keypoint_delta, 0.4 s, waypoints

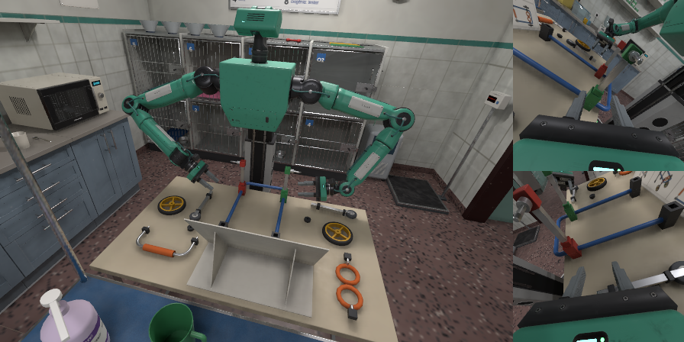R -177 673 955, 79 59 -18, -31 12 -94, 51. L 249 664 932, -96 20 18, 8 -42 90, 47. Base. Camera 761, 3 52 85, 100 -5 0

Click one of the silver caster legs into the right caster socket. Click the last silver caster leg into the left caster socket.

R493482490475533494443558528 L514474494494528473532563500 B500500500
